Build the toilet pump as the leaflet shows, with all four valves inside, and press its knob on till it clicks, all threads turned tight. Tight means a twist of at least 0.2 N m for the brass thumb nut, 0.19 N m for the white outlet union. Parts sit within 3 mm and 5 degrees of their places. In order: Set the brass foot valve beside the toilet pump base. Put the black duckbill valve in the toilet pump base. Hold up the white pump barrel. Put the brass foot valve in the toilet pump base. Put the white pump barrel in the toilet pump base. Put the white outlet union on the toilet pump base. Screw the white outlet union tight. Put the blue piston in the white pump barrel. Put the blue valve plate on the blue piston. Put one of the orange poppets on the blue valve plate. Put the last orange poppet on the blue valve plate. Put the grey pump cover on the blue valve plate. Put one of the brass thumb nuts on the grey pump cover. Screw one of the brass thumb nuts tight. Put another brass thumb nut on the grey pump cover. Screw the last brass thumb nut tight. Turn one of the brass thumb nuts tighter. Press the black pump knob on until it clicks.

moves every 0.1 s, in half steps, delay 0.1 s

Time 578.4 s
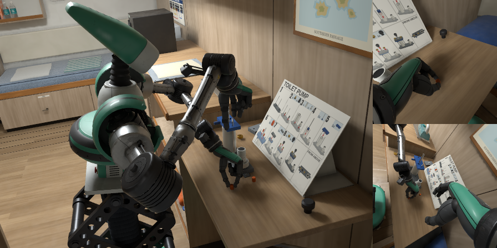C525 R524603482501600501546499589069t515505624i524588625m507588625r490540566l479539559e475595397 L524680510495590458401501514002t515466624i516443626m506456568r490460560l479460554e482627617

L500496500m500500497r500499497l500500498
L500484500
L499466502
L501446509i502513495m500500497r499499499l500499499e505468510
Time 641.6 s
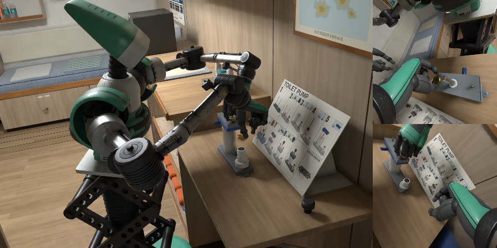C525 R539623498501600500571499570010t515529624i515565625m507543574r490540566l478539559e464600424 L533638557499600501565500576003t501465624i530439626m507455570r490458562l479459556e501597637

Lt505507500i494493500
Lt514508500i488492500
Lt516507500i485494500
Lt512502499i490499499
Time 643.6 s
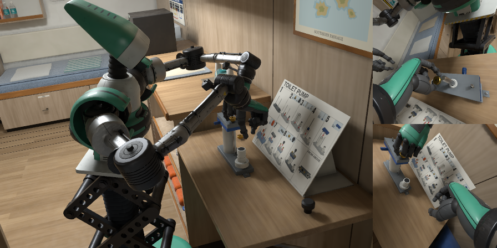C525 R539623498501600500571499570010t515529624i515565625m507543574r490540566l478539559e464600424 L533638557499600501565500576004t500466623i531439625m507455570r490458562l479459556e501597637

Lt510508500i490493500
Lt515507500i485493500
Lt514504500i488497500
Lt508498499i493503499
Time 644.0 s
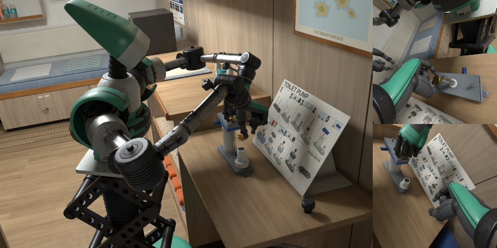C525 R539623498501600500571499570010t515529624i515565625m507543574r490540566l478539559e464600424 L533638557499600501565500576016t514474624i517431625m507455570r490458562l479459556e501597637

Lt503491498i498510498
Lt501487498i501513498
Lt498489498i502512498
hold
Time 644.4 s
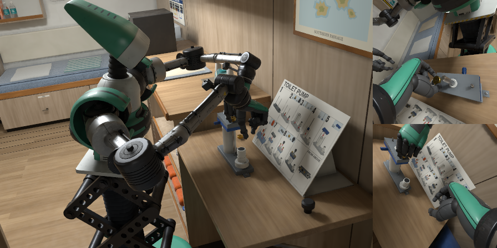C525 R539623498501600500571499570010t515529624i515565625m507543574r490540566l478539559e464600424 L533638557499600500565500576010t517470624i515435625m507455570r490458562l479459556e501597637

Lt496490498i503511497
Lt496489498i504512497
Lt496488497i505512496
Lt496487497i505513496
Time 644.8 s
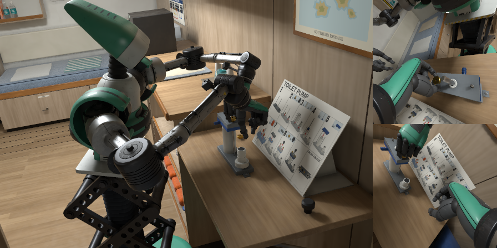C525 R539623498501600500571499570010t515529624i515565625m507543574r490540566l478539559e464600424 L533638557499600501565500576009t511469624i519435625m507455570r490458562l479459556e501597637

Lt497486498i504513497
Lt498486498i502514497
Li501513497
Lt496498500i503503500
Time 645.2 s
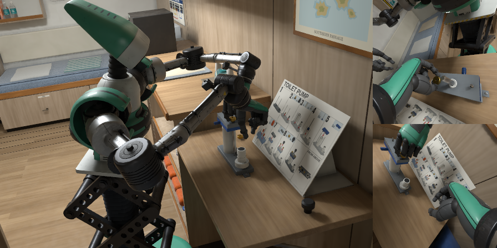C525 R539623498501600500571499570010t515529624i515565625m507543574r490540566l478539559e464600424 L533638557499600501565500576003t504465624i526438626m507455570r490458562l479459556e501597637

Lt495501500i504500500
Lt496503500i504498500
Lt500505500i500496499
Lt508508500i493493499
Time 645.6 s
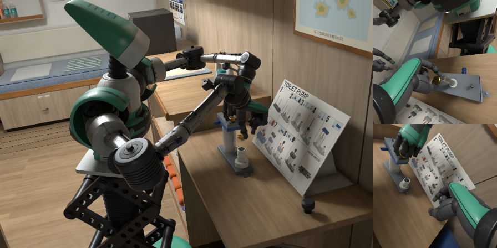C525 R539623498501600500571499570010t515529624i515565625m507543574r490540566l478539559e464600424 L533638557499600501565500576004t499466624i531439625m507455570r490458562l479459556e501597637

Lt514508500i486493500
Lt516506500i486495500
Lt511500499i491500500
Lt505493499i497507499
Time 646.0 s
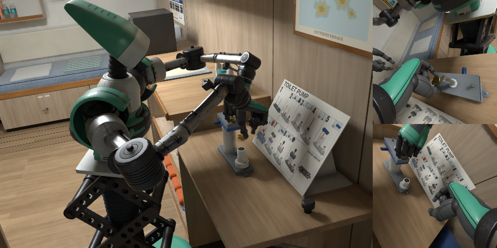C525 R539623498501600500571499570010t515529624i515565625m507543574r490540566l478539559e464600424 L533638557499600501565500576016t516474624i516431625m507455570r490458562l479459556e501597637

Lt501488498i500512498
Lt498489498i502513498
Lt497490498
Lt497490497i503511497
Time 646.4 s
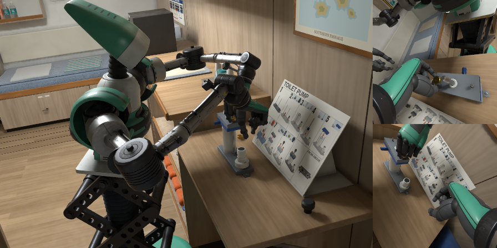C525 R539623498501600500571499570010t515529624i515565625m507543574r490540566l478539559e464600424 L533638557499600501565500576010t517470624i515435625m507455570r490458562l479459556e501597637

Lt496489497i503511496
Lt496488497i504512496
Lt496488498i505512497
Lt496487498i504513497
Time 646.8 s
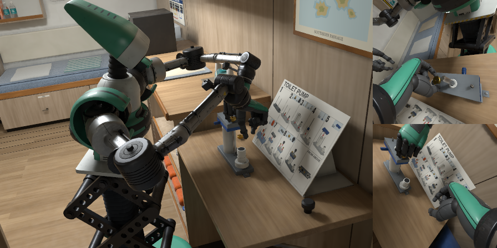C525 R539623498501600500571499570010t515529624i515565625m507543574r490540566l478539559e464600424 L533638557499600501565500576009t511469624i520435625m507455570r490458562l479459556e501597637

Lt497486498i503514497
Li501514497
Lt496497500i503504500
Lt496500500i503501500
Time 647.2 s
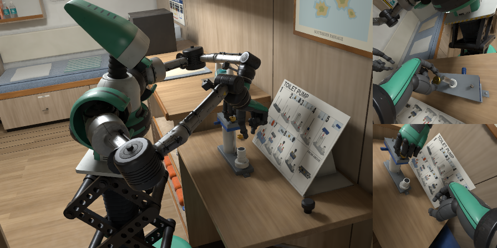C525 R539623498501600500571499570010t515529624i515565625m507543574r490540566l478539559e464600424 L533638557499600501565500576002t504465624i527439626m507455570r490458562l479459556e501597637

Lt495502500i504499499
Lt498503500i502497499
Lt504506499i496494499
Lt512508500i489492500
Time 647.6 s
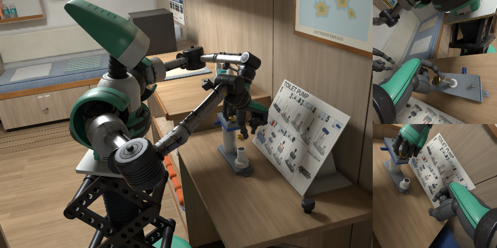C525 R539623498501600500571499570010t515529624i515565625m507543574r490540566l478539559e464600424 L533638557499600501565500576005t499467624i531438625m507455570r490458562l479459556e501597637

Lt516507500i485494500
Lt513503500i489498500
Lt507496499i494505499
Lt502490498i499511499
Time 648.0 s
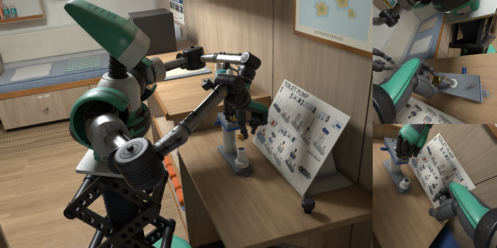C525 R539623498501600500571499570010t515529624i515565625m507543574r490540566l478539559e464600424 L533638557499600501565500576015t516473624i516431625m507455570r490458562l479459556e501597637

Lt500487498i501513498
Lt498490498
L500500500t497490498i502511497
Lt497490497i504511497
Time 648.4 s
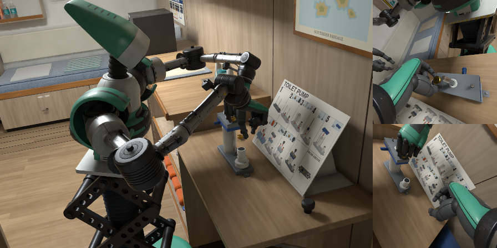C525 R539623498501600500571499570010t515529624i515565625m507543574r490540566l478539559e464600424 L533638557499600501565500576010t516470624i515435625m507455570r490458562l479459556e501597637

Lt496489497i505512497
Lt496488497i506512496
Lt496487498i505513497
Lt497486498i503513497
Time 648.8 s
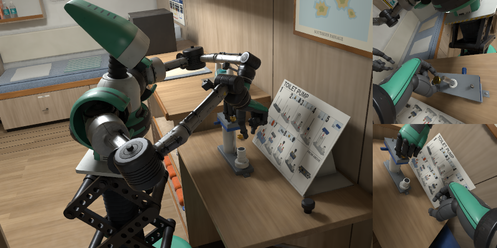C525 R539623498501600500571499570010t515529624i515565625m507543574r490540566l478539559e464600424 L533638557499600501565500576007t509468624i523436625m507455570r490458562l479459556e501597637

Li501513497
Lt500487498i499513497
Lt496498500i503503500
Lt495501500i505500499
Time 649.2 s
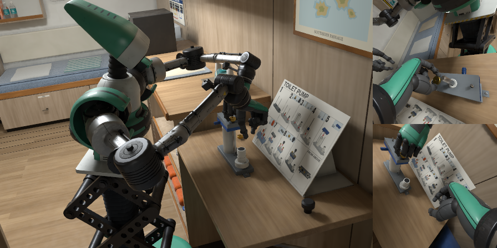C525 R539623498501600500571499570010t515529624i515565625m507543574r490540566l478539559e464600424 L533638557499600501565500576002t503464624i528439626m507455570r490458562l479459556e501597637

Lt496503500i504498499
Lt501506500i498495500
Lt509508500i491492500
Lt515508500i485493500
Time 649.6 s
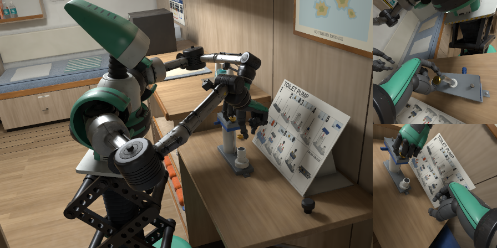C525 R539623498501600500571499570010t515529624i515565625m507543574r490540566l478539559e464600424 L533638557499600501565500576009t503469624i528435625m507455570r490458562l479459556e501597637

Lt515505500i487496500
Lt509499499i492502499
Lt504492498i498509498
Lt501487498i501513498
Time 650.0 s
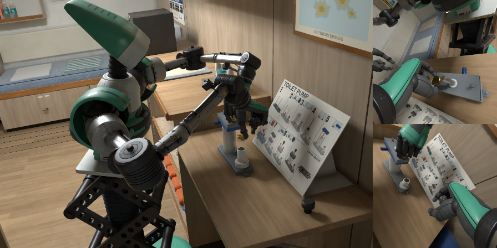C525 R539623498501600500571499570010t515529624i515565625m507543574r490540566l478539559e464600424 L533638557499600501565500576012t517471623i515433624m507455570r490458562l479459556e501597637

Lt498489498i502512498
hold
Lt497490497i503511497
Lt496489497i504512497
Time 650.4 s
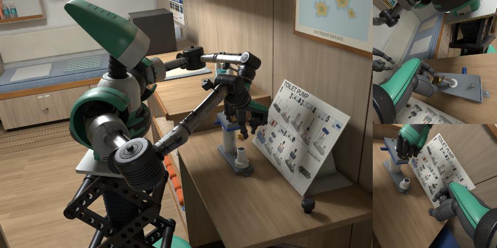C525 R539623498501600500571499570010t515529624i515565625m507543574r490540566l478539559e464600424 L533638557499600501565500576010t515470624i516435625m507455570r490458562l479459556e501597637

Lt496488497i505512497
Lt496487498i505513497
Lt497486498i504513497
Lt498486498i502514497
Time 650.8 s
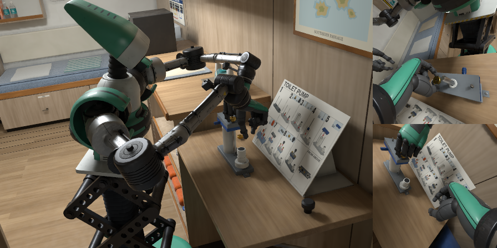C525 R539623498501600500571499570010t515529624i515565625m507543574r490540566l478539559e464600424 L533638557499600501565500576006t507467624i524437625m507455570r490458562l479459556e501597637

Li501513497
Lt496497500i503504499
Lt496500500i504501499
Lt495502500i504499499
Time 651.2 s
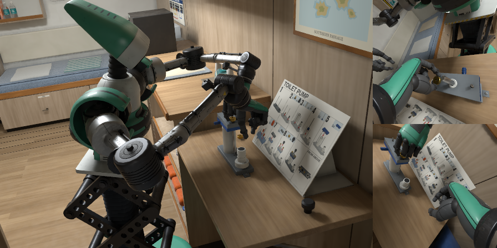C525 R539623498501600500571499570010t515529624i515565625m507543574r490540566l478539559e464600424 L533638557499600501565500576002t501464624i529440625m507455570r490458562l479459556e501597637

Lt499504500i500497500
Lt506508500i494493500
Lt513508500i487492500
Lt516507500i485494500
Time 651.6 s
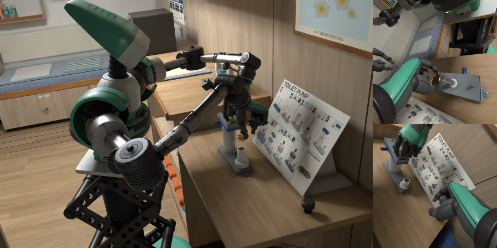C525 R539623498501600500571499570010t515529624i515565625m507543574r490540566l478539559e464600424 L533638557499600501565500576012t506471624i525433625m507455570r490458562l479459556e501597637

Lt512502500i490499500
Lt506495499i496506499
Lt502489498i501512498
Lt500487497i501513497
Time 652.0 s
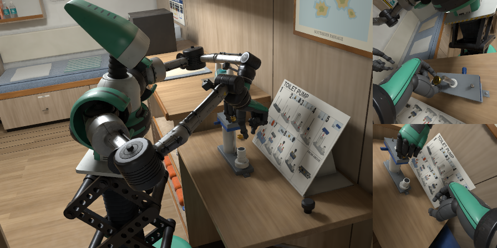C525 R539623498501600500571499570010t515529624i515565625m507543574r490540566l478539559e464600424 L533638557499600501565500576012t517471624i515433625m507455570r490458562l479459556e501597637

Lt498490498i502512498
Lt497490497
Lt496489497i504511497
Lt496488497i505512496
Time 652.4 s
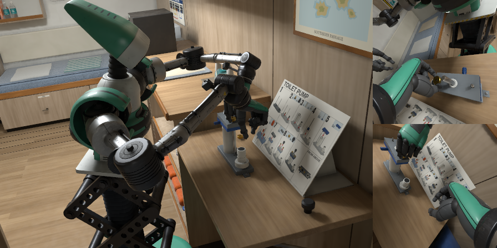C525 R539623498501600500571499570010t515529624i515565625m507543574r490540566l478539559e464600424 L533638557499600500565500576010t515470624i516435625m507455570r490458562l479459556e501597637

Lt495488497i505512496
L500500500t496487498i504513497
Lt497486498i503513497
Lt499486498i502514497
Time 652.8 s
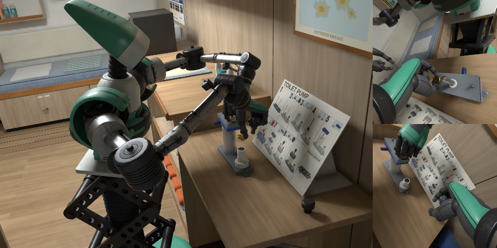C525 R539623498501600500571499570010t515529624i515565625m507543574r490540566l478539559e464600424 L533638557499600501565500576007t507467624i524437625m507455570r490458562l479459556e501597637

hold
Lt496499500i503502500
Lt495502500i504498500
Lt497504500i503497499
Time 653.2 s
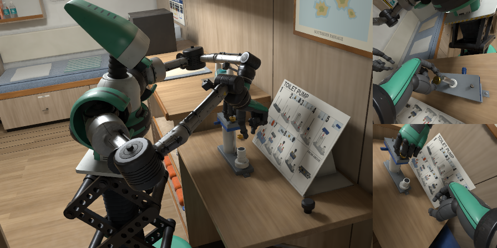C525 R539623498501600500571499570010t515529624i515565625m507543574r490540566l478539559e464600424 L533638557499600501565500576002t501465624i530440625m507455570r490458562l479459556e501597637

Lt503506500i497494499
Lt511508500i490492500
Lt515507500i485493500
Lt513504500i487498500
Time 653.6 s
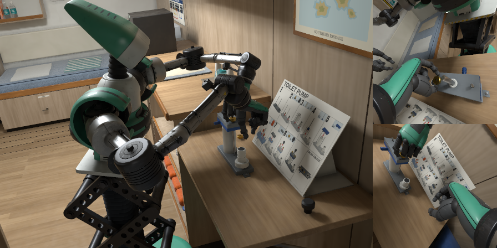C525 R539623498501600500571499570010t515529624i515565625m507543574r490540566l478539559e464600424 L533638557499600501565500576014t509472624i522432625m507455570r490458562l479459556e501597637

Lt508498499i493504499
Lt503491498i499510499
Lt501487498i501513498
Lt498489498i502512498
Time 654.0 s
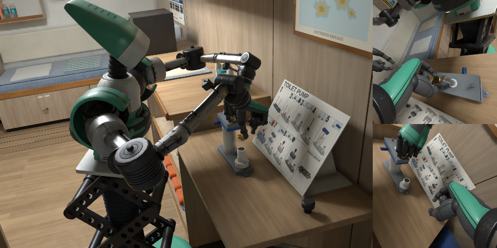C525 R539623498501600500571499570010t515529624i515565625m507543574r490540566l478539559e464600424 L533638557499600501565500576011t517470623i515434625m507455570r490458562l479459556e501597637

hold
Lt496490497i503511497
Lt496489497i504511497
Lt496488497i506512496
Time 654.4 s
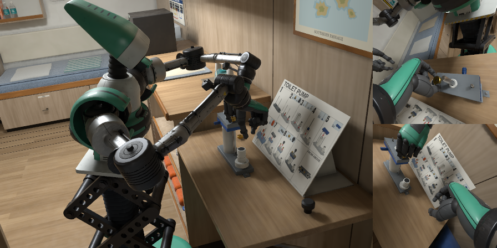C525 R539623498501600500571499570010t515529624i515565625m507543574r490540566l478539559e464600424 L533638557499600501565500576010t514470624i516435625m507455570r490458562l479459556e501597637

Lt496487498i505513497
Lt497486498i504513497
Lt499486498i502513497
Lt500487498i500513497
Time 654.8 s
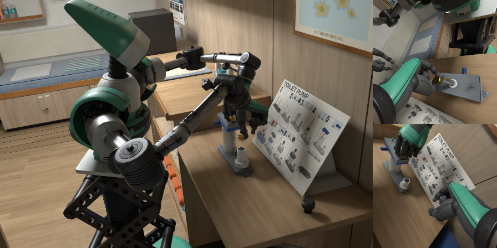C525 R539623498501600500571499570010t515529624i515565625m507543574r490540566l478539559e464600424 L533638557499600501565500576004t505466624i526438625m507455570r490458562l479459556e501597637

Lt497498500i503503500
Lt495501500i504500500
Lt496502500i504498499
Lt500505500i500496499
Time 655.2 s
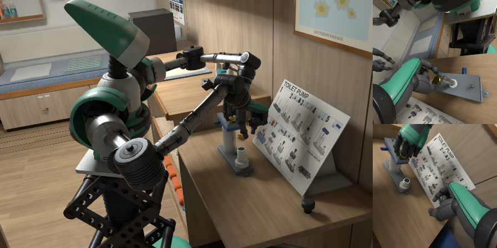C525 R539623498501600500571499570010t515529624i515565625m507543574r490540566l478539559e464600424 L533638557499600501565500576003t500465624i531439625m507455570r490458562l479459556e501597637

Lt507508500i493493500
Lt514508500i486493500
Lt515506500i485495500
Lt511500499i491500499
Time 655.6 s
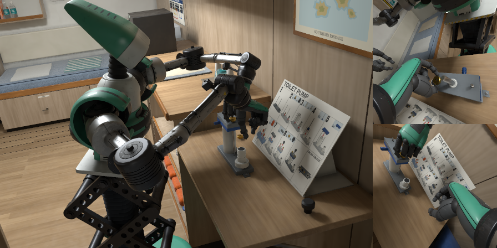C525 R539623498501600500571499570010t515529624i515565625m507543574r490540566l478539559e464600424 L533638557499600501565500576015t512473624i519431625m507455570r490458562l479459556e501597637

Lt505493499i497507499
Lt502488498i501512498
Lt498488498i502512498
hold
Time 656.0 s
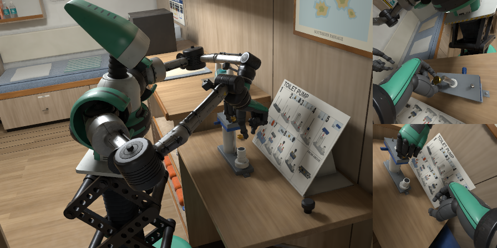C525 R539623498501600500571499570010t515529624i515565625m507543574r490540566l478539559e464600424 L533638557499600501565500576010t517470624i515434625m507455570r490458562l479459556e501597637

Lt497490497i503511497
Lt496489497i503511497
Lt496488497i504512497
Lt496487498i505513497
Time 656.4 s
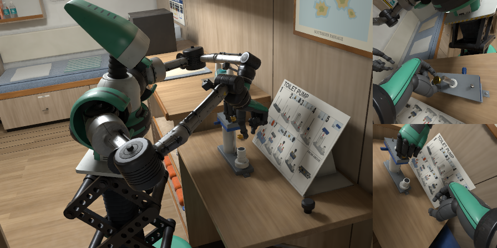C525 R539623498501600500571499570010t515529624i515565625m507543574r490540566l478539559e464600424 L533638557499600501565500576009t512469624i519435625m507455570r490458562l479459556e501597637

Lt497487498i505513497
Lt498486498i503513497
Lt500486498i501513497
Lt496497500i502503500
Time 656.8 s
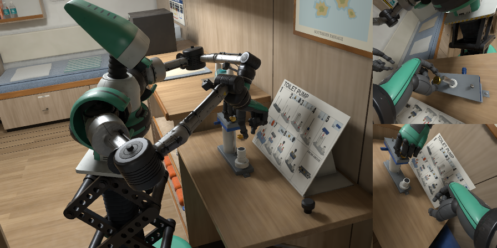C525 R539623498501600500571499570010t515529624i515565625m507543574r490540566l478539559e464600424 L533638557499600501565500576003t505465624i527439625m507455570r490458562l479459556e501597637

Lt496500500i503501500
Lt495502499i504499499
Lt498503499i502497499
Lt504507500i496494500
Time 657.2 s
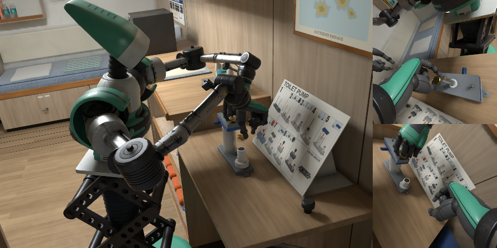C525 R539623498501600500571499570010t515529624i515565625m507543574r490540566l478539559e464600424 L533638557499600501565500576004t499466623i531439625m507455570r490458562l479459556e501597637

Lt512508500i489492500
Lt516507500i485494500
Lt513502500i489498500
Lt507496499i494505499
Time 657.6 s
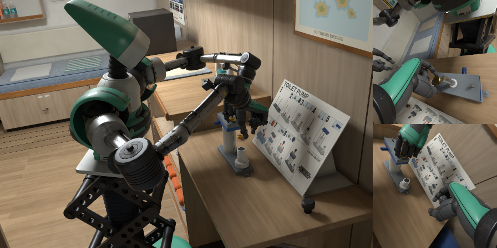C525 R539623498501600500571499570010t515529624i515565625m507543574r490540566l478539559e464600424 L533638557499600501565500576016t515474624i517431625m507455570r490458562l479459556e501597637

L500500500t502490498i499511498
Lt500488498i501513498
Lt498490498
Lt497490498i502511498
Lt496489498i503511497
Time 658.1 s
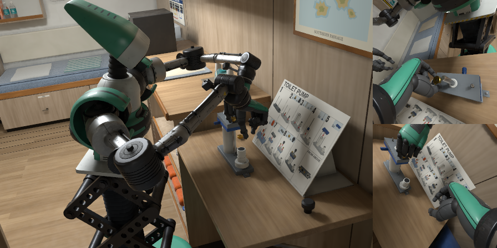C525 R539623498501600500571499570010t515529624i515565625m507543574r490540566l478539559e464600424 L533638557499600500565500576010t516470624i515435625m507455570r490458562l479459556e501597637

Lt496489497i505512496
Lt496488497i506512496
Lt496487497i505513496
Lt497486498i503513497
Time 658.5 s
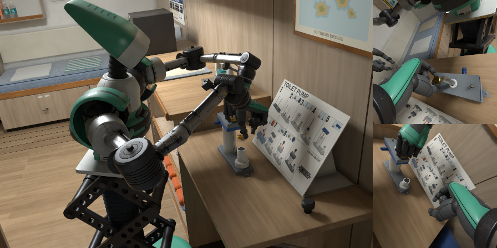C525 R539623498501600500571499570010t515529624i515565625m507543574r490540566l478539559e464600424 L533638557499600501565500576009t511469624i520436625m507455570r490458562l479459556e501597637

Lt499486498i502513497
Li500513497
Lt496498500i503503500
Lt495502500i504499500
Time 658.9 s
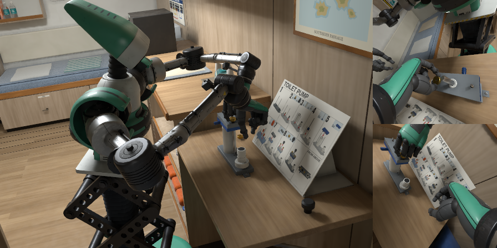C525 R539623498501600500571499570010t515529624i515565625m507543574r490540566l478539559e464600424 L533638557499600501565500576002t503464624i528440625m507455570r490458562l479459556e501597637

Lt496503500
Lt501506500i498495499
Lt509508500i491493500
Lt515508500i486493500
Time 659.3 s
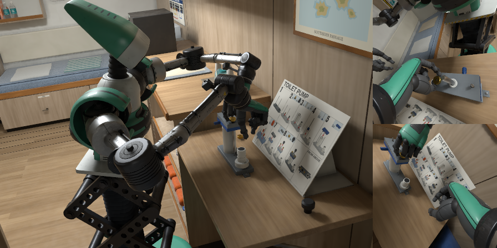C525 R539623498501600500571499570010t515529624i515565625m507543574r490540566l478539559e464600424 L533638557499600501565500576007t501468624i529437625m507455570r490458562l479459556e501598637

Lt515505500i487495500
Lt509499499i492502499
Lt504492499i498508499
Lt501487498i501513498
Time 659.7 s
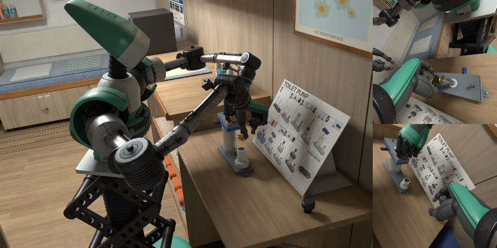C525 R539623498501600500571499570010t515529624i515565625m507543574r490540566l478539559e464600424 L533638557499600501565500576014t517473624i515432625m507455570r490458562l479459556e501598637

Lt498489498i502512498
hold
Lt497490497i503511497
Lt497489497i504512497
